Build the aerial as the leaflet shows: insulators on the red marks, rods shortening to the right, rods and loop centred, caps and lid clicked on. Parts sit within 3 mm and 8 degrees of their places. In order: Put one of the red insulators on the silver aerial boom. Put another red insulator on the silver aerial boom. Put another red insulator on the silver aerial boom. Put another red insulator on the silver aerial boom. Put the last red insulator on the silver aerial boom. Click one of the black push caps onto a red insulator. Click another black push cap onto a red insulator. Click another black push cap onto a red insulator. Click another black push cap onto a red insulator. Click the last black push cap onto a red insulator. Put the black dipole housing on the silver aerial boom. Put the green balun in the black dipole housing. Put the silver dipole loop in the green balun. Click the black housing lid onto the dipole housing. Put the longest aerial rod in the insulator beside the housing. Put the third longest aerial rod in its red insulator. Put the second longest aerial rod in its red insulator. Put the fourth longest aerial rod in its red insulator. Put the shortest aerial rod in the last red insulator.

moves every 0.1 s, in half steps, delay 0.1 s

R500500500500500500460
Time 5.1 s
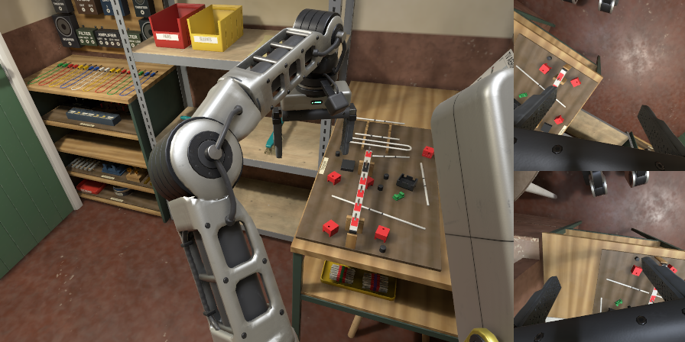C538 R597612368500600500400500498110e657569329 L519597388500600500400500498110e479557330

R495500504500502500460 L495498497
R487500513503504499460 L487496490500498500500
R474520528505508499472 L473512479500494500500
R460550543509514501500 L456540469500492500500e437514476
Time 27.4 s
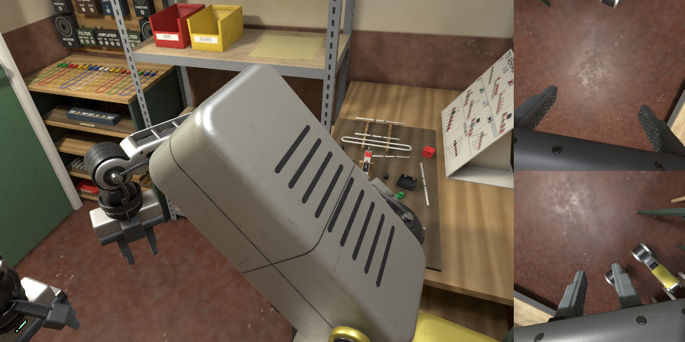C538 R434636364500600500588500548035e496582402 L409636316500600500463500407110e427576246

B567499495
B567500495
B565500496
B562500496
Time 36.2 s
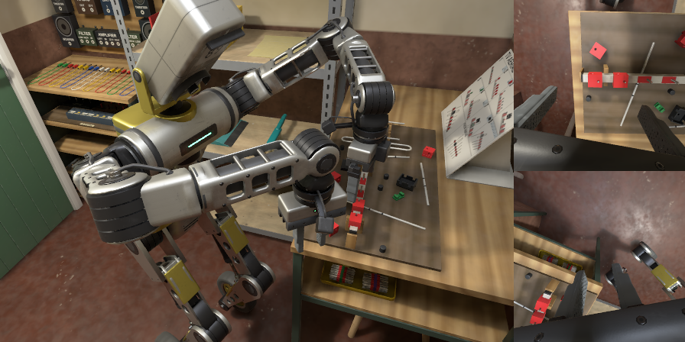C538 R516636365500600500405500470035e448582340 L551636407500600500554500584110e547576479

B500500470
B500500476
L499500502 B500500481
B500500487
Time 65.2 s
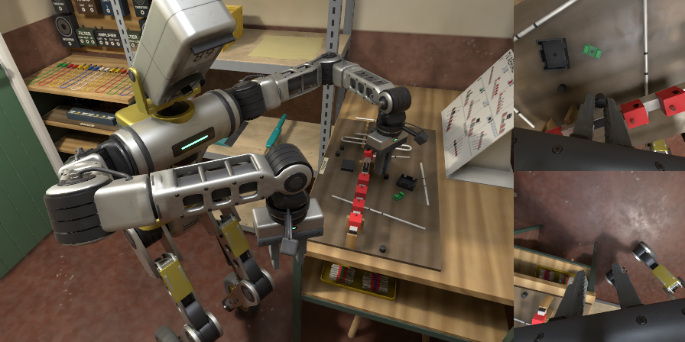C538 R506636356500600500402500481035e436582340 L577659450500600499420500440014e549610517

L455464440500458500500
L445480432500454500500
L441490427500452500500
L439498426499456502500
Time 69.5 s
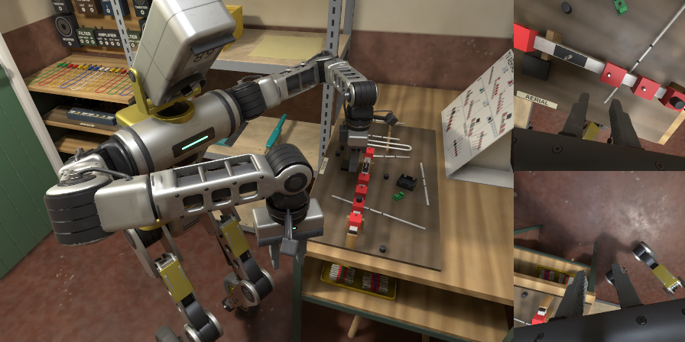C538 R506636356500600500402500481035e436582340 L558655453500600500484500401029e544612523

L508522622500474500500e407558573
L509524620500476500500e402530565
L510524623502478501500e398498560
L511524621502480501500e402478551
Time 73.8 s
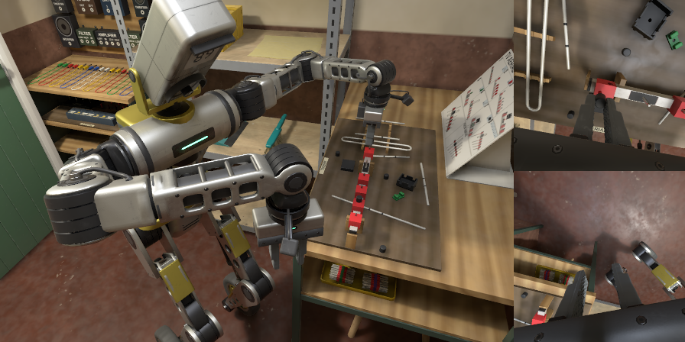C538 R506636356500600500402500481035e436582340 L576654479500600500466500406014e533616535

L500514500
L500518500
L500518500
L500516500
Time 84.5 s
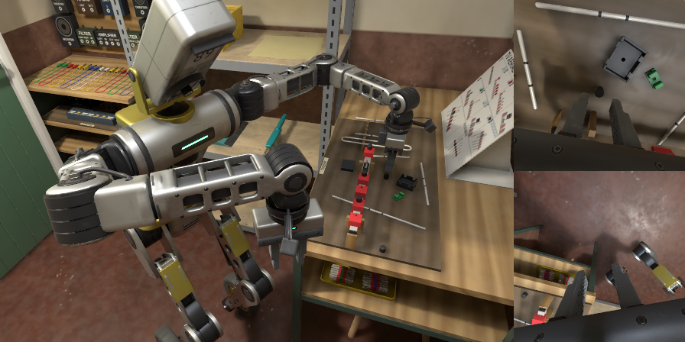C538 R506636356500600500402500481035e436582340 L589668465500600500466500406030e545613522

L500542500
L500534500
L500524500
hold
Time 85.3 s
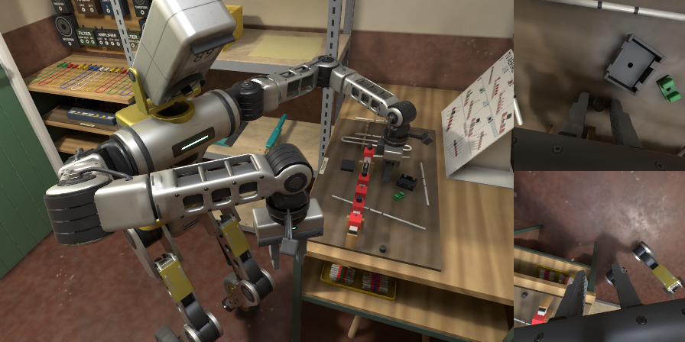C538 R506636356500600500402500481035e436582340 L589678465500600500466500406029e546614522

hold
hold
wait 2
L500478500
L499454497
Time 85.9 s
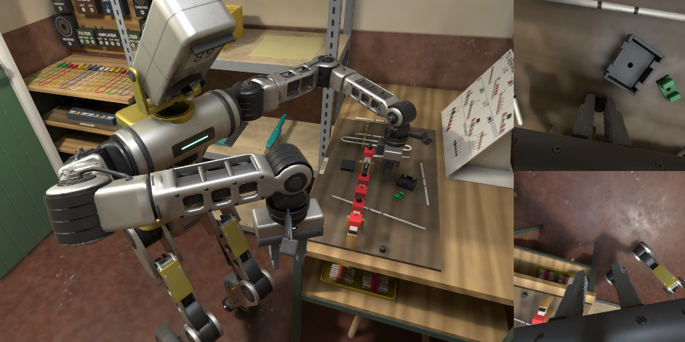C538 R506636356500600500402500481035e436582340 L589678465500600500466500406014e546614522

L488440488
L476440474
L457440451
L439442431
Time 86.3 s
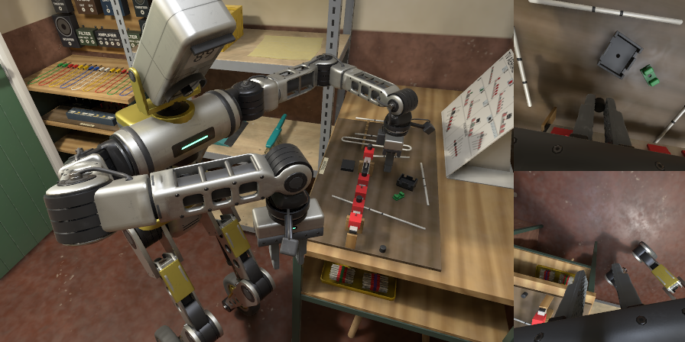C538 R506636356500600500402500481035e436582340 L587666462500600500466500406014e546613522

L428446422
L426452421
L427464423e527484448
L433478429
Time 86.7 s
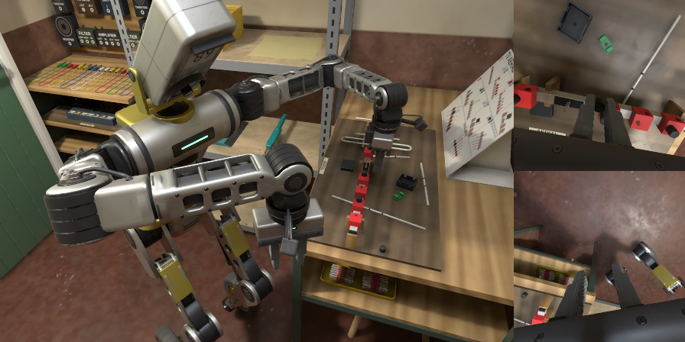C538 R506636356500600500402500481035e436582340 L572654446500600500466500406014e551612514

L454500449
L474518470
L488516488
L498506496
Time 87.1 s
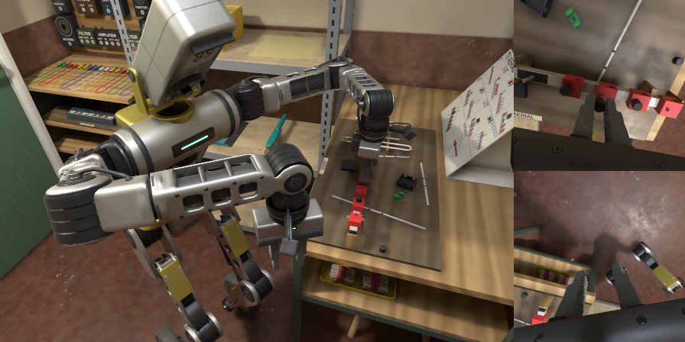C538 R506636356500600500402500481035e436582340 L561654434500600500466500406014e555610505

hold
hold
L502506501
L503514499
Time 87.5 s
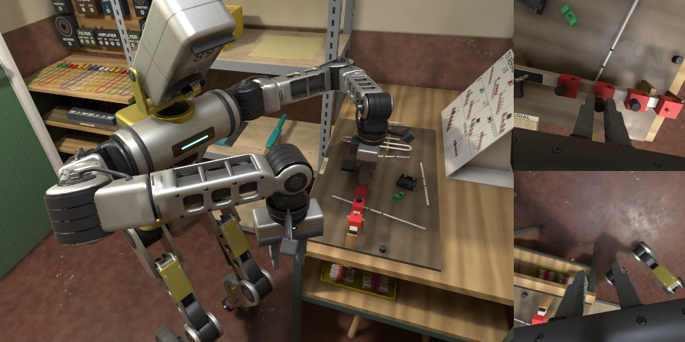C538 R506636356500600500402500481035e436582340 L561654434500600500466500406014e555610505

L503518499
L500518500
L499516502
L500516500
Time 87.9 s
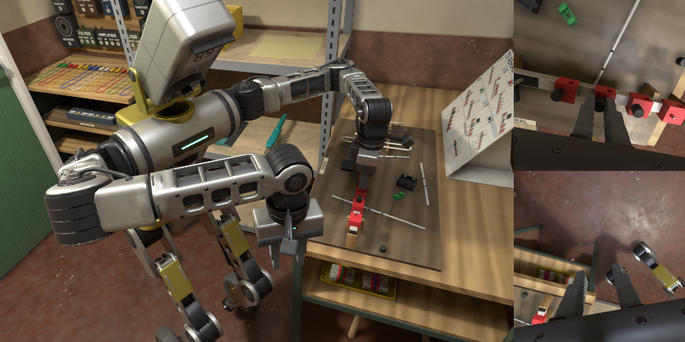C538 R506636356500600500402500481035e436582340 L561658434500600500466500406014e555611505

L500516500
L500514500
L503514499
hold
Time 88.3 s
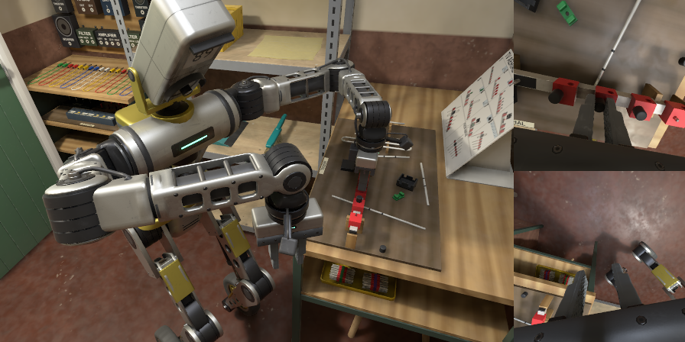C538 R506636356500600500402500481035e436582340 L561659434500600500466500406014e555611506

L503508499
L503502499
L501500498
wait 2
L501500498500500500510
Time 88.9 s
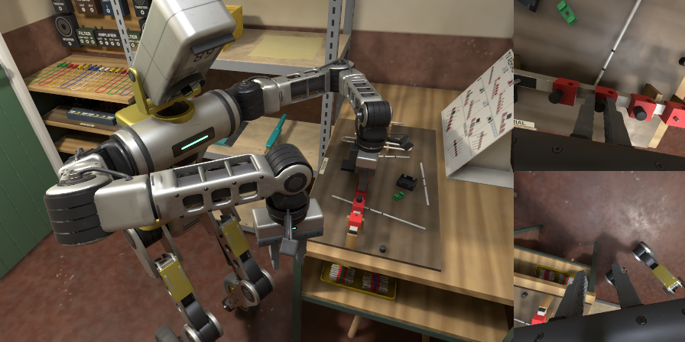C538 R506636356500600500402500481035e436582340 L561659434499600500466500406014e555612505

L501500498500500500508
hold
hold
hold
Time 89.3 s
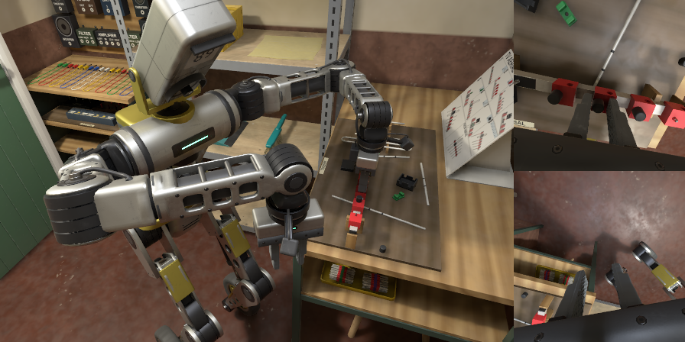C538 R506636356500600500402500481035e436582340 L561659434499600500466500406022e555612505

hold
L500482500
L500464496
L502464480
L505476461500500500507
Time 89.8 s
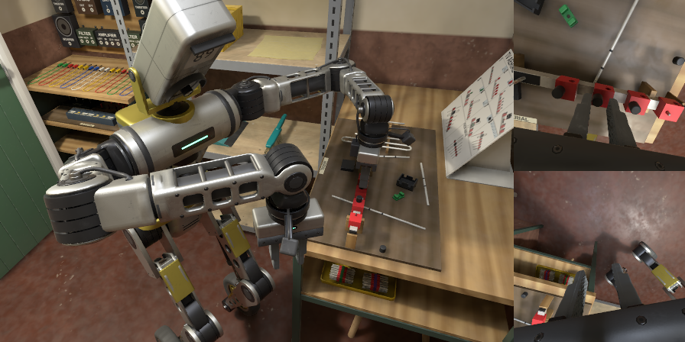C538 R506636356500600500402500481035e436582340 L562654432499600500466500406022e556610503

L507494434
L510510410
L510526398e517496405
L510534398
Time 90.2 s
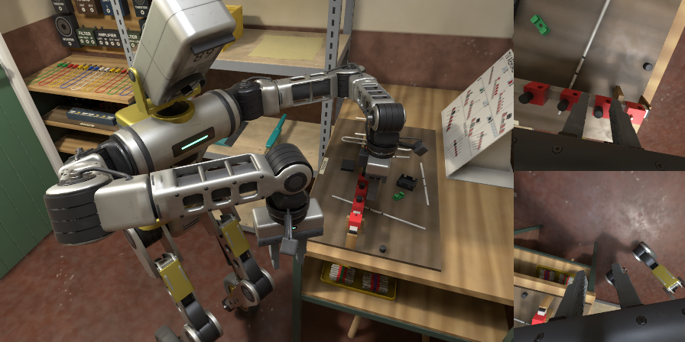C538 R506636356500600500402500481035e436582340 L563654417499600501466500406029e559610491

L510540406
L509546419
L507546446
L503540472
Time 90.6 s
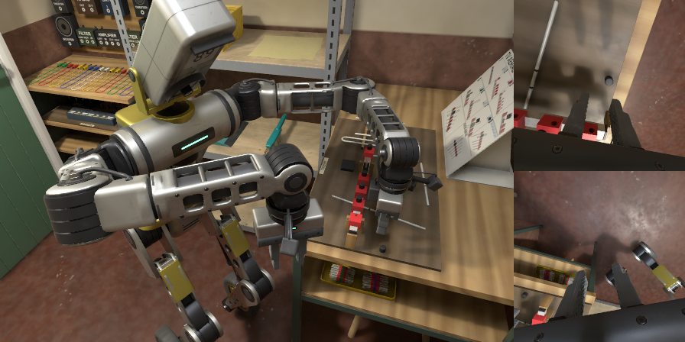C538 R506636356500600500402500481035e436582340 L565663398499600501466500406029e561611471

L502524489497500498500
hold
hold
L500500500
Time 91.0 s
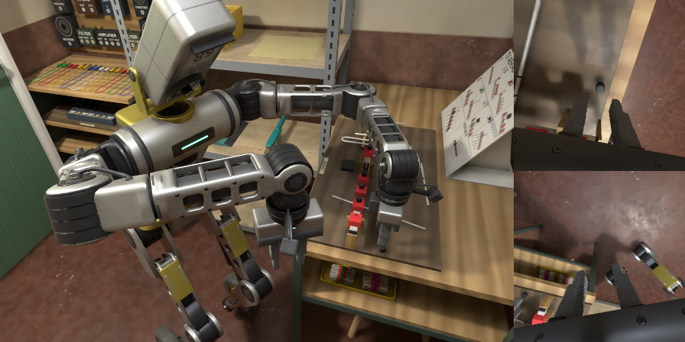C538 R506636356500600500402500481035e436582340 L566667396500600500466500406029e561613468

L501502498
L501512498
L500524500
L502534501
L502540501
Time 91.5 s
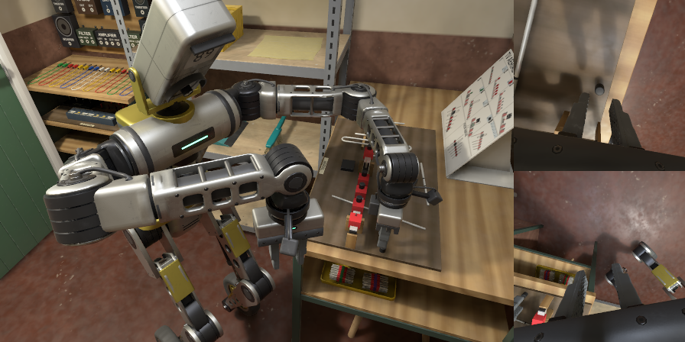C538 R506636356500600500402500481035e436582340 L566670396500600500466500406029e561614468

L500536500
L498524499
L500512500
hold
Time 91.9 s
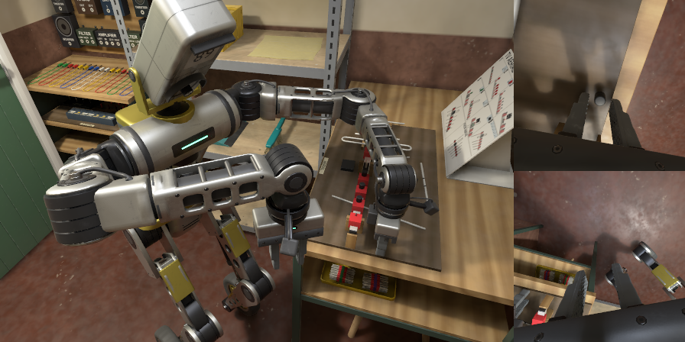C538 R506636356500600500402500481035e436582340 L566677396500600500466500406029e560617468

hold
L500500500500500500471
hold
hold
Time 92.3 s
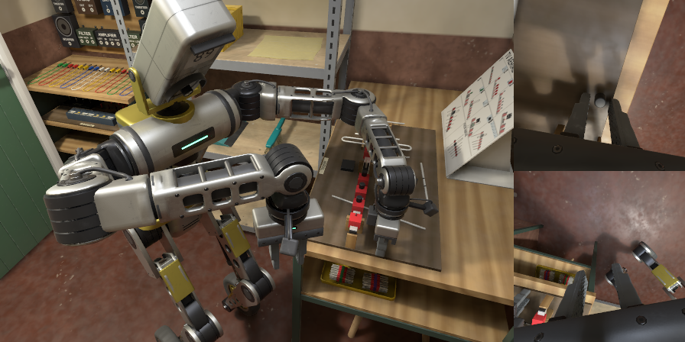C538 R506636356500600500402500481035e436582340 L566678396500600500466500406013e560618468

hold
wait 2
L500474500
L496444502
L482420515
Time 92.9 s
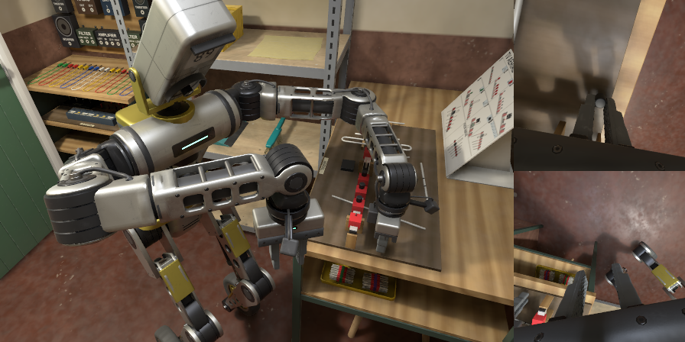C538 R506636356500600500402500481035e436582340 L566672396500600499466499406014e561615469

L465414530
L447420545
L436436552e500472542
L447466545e499480537
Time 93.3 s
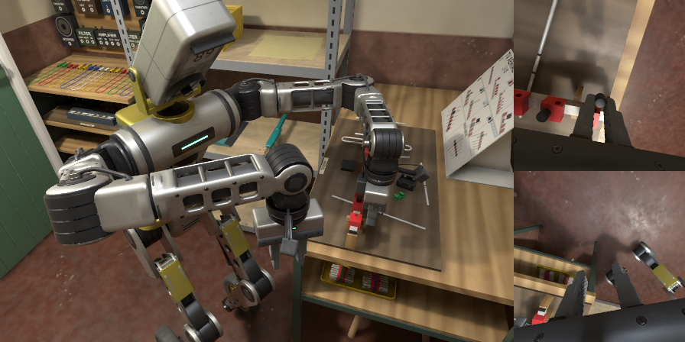C538 R506636356500600500402500481035e436582340 L557657403500600499466499406014e561610474

L465492530
L482504515
L492502505502500501500
hold
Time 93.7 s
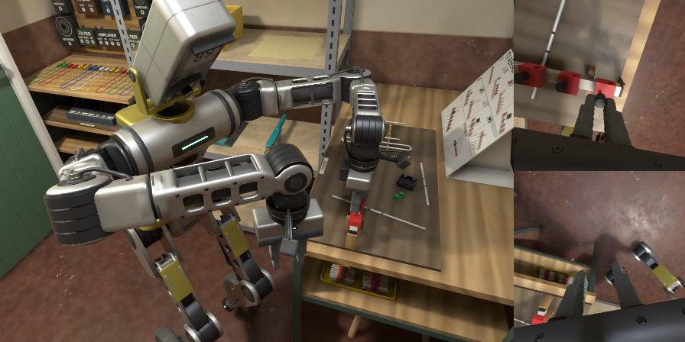C538 R506636356500600500402500481035e436582340 L550654409500600500466500406014e561608480

hold
L501508498
L501514498
L501518498
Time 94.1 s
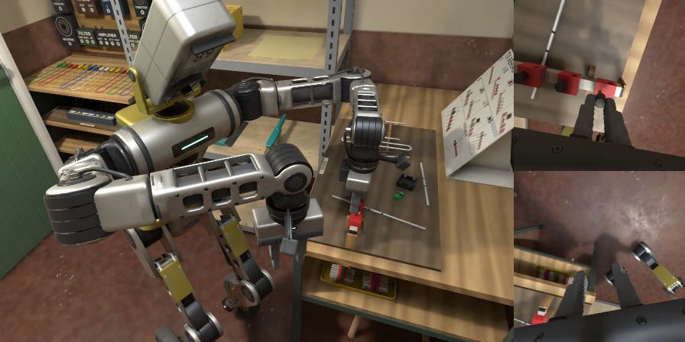C538 R506636356500600500402500481035e436582340 L550656409500600500466500406014e561608480

L500518500
L502518501
L502516501
L500514500
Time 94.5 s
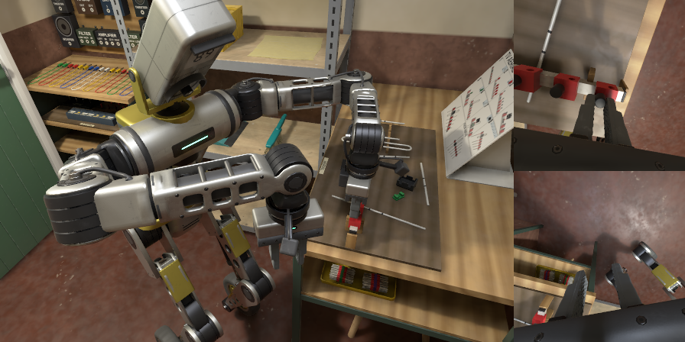C538 R506636356500600500402500481035e436582340 L551659409500600500466500406014e561610480

L500516500
hold
hold
L501508498
L501502498
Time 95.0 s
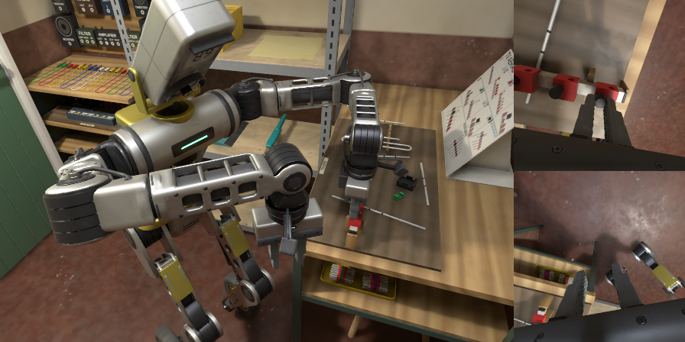C538 R506636356500600500402500481035e436582340 L550659409500600500466500406014e561610480

L501500498
hold
hold
L501500498498500499510
L501500498498500499508
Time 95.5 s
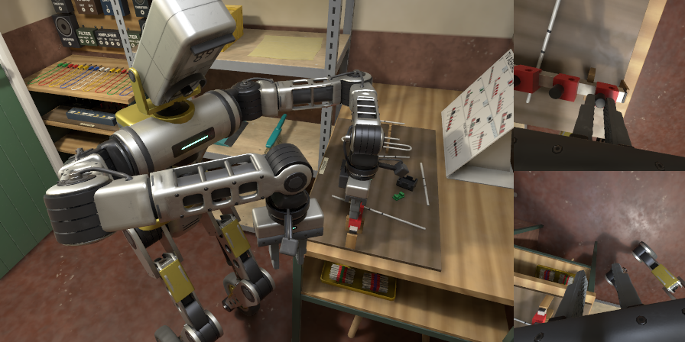C538 R506636356500600500402500481035e436582340 L550659409500600500466500406014e561610480

hold
hold
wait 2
L500482500
L503464502
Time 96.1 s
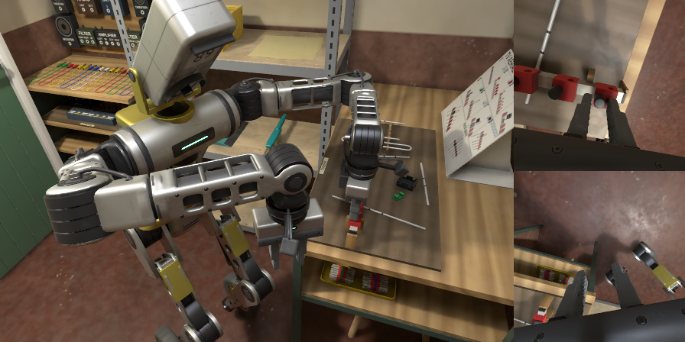C538 R506636356500600500402500481035e436582340 L551659409500600500466500406022e561610480

L515462514500502500500
L534474530500506500532
L556490550500508500500
L572504567500512500500
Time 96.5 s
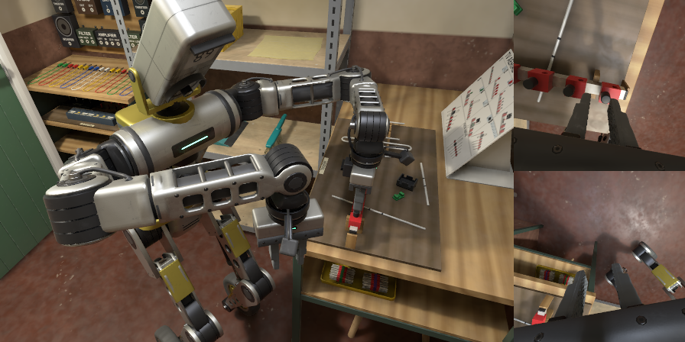C538 R506636356500600500402500481035e436582340 L556652413500600499463499407053e560608487

L579514574500514500500
L581520575500516500500
L582522573500518500500
L581522575503518499500
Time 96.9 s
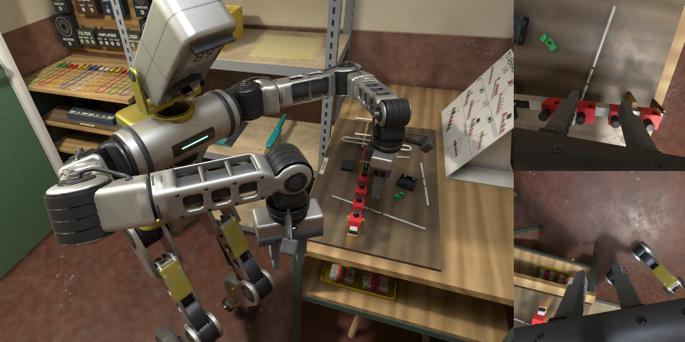C538 R506636356500600500402500481035e436582340 L573655429500600499453499412054e557611501

L583522576503518499500
L581524575500516500500
L579526571500514500500
L573528565501512498500
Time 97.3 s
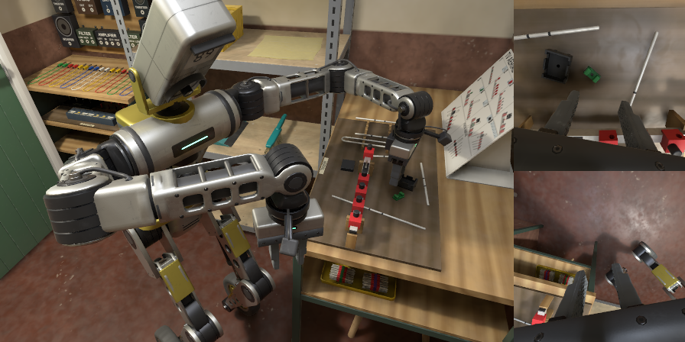C538 R506636356500600500402500481035e436582340 L591660446499600500443499418054e554613508

L553530548501508498500e496500511
L534526530e499500506
L515516514501502498500e500500504
Le501502503
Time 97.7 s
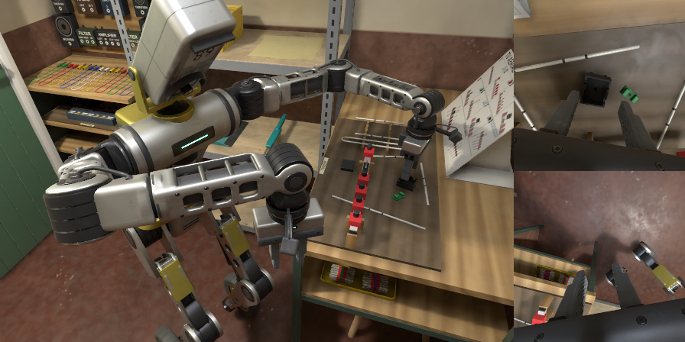C538 R506636356500600500402500481035e436582340 L601666455500600500439500421054e553613509

L500500500
hold
hold
L500510500
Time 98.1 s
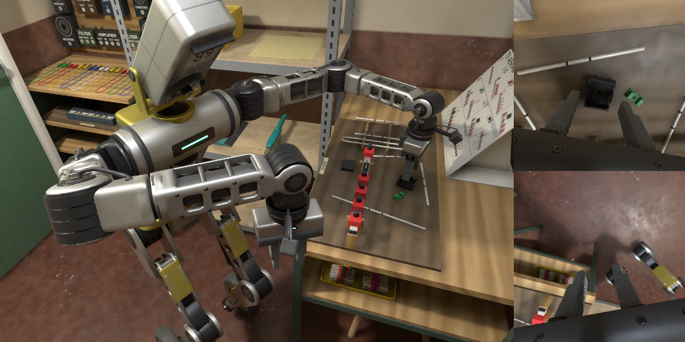C538 R506636356500600500402500481035e436582340 L601667455500600500438500421054e553613509

L498524499
L500538500
L500542500
L500536500
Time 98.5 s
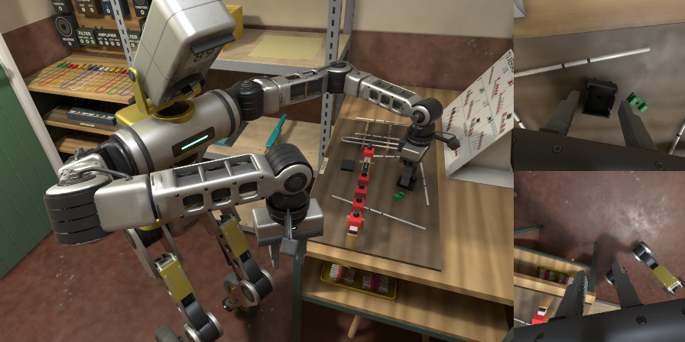C538 R506636356500600500402500481035e436582340 L601672455500600500438500421054e553614509

L500524500
L500512500
hold
hold
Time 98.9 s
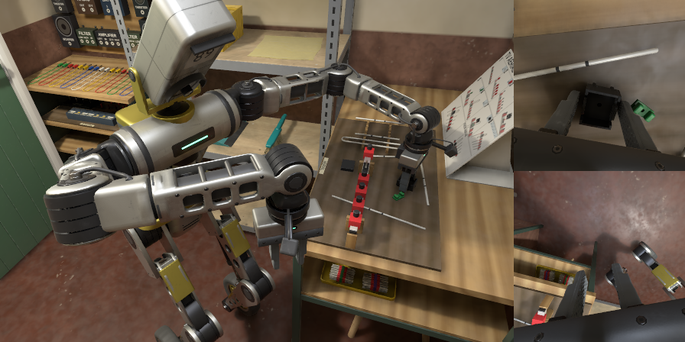C538 R506636356500600500402500481035e436582340 L601677455500600500438500421054e553615509

L500500500500498500460
L500500500500498500460
L500500500500500500460
L500500500500500500490
L500500500500500500490
L500500500500500500490
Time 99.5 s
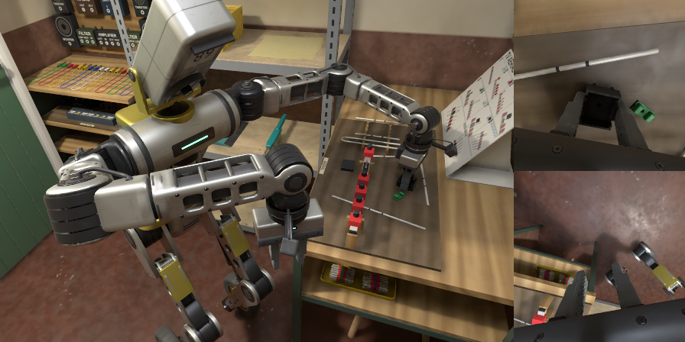C538 R506636356500600500402500481035e436582340 L601677455500600500439500421040e553616509

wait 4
L500478500
L498456499500502500500
L490444501500516500500
L476444504500534500500
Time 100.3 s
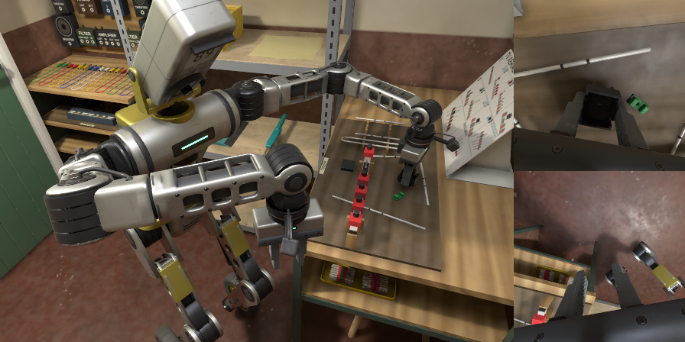C538 R506636356500600500402500481035e436582340 L600671455500600500437500422040e553615509

L463452508500552500500
L452460511500566500500
L448468513501572503500
L448474513501574503500
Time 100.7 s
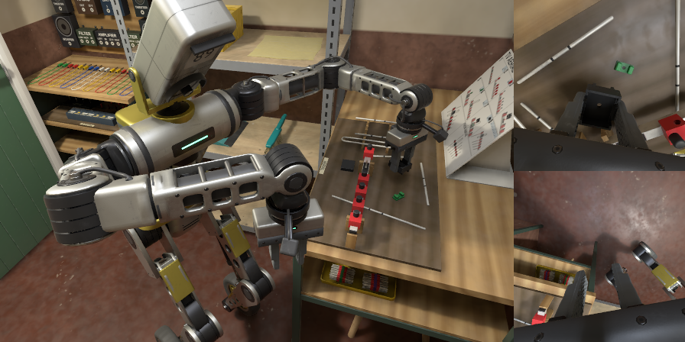C538 R506636356500600500402500481035e436582340 L590660457501600500408501461040e549613516

L447476510500574500500
L444478511500572500500
L442480512501566503500
L443484513501558503500
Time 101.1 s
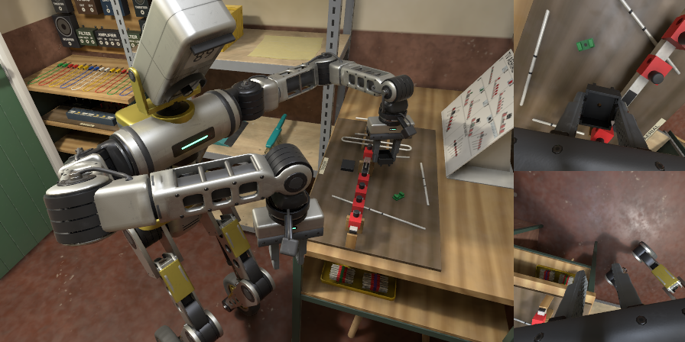C538 R506636356500600500402500481035e436582340 L580656459501600500400501508040e546612521

L454494510500540500500
L468504506500522500500
L485506502501510503500
hold
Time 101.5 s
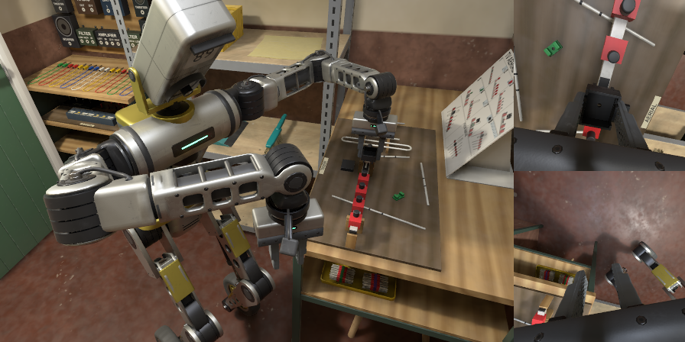C538 R506636356500600500402500481035e436582340 L571655461500600500406500534040e542612526

hold
hold
L500506500497498501500
L497514501495498501500
L497520501
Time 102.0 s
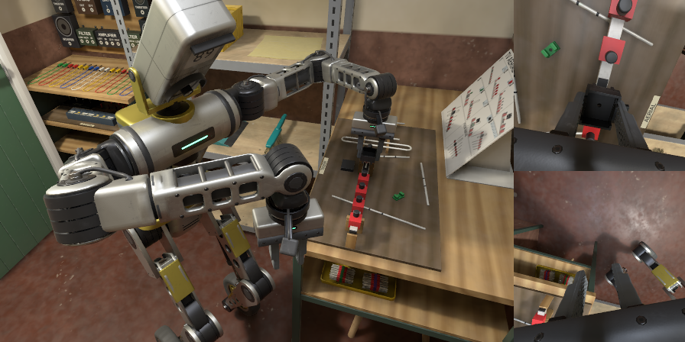C538 R506636356500600500402500481035e436582340 L571655461499600499406500534040e542612526

L500522500497500501500
L500526500
L500530500
L500526500504500498500
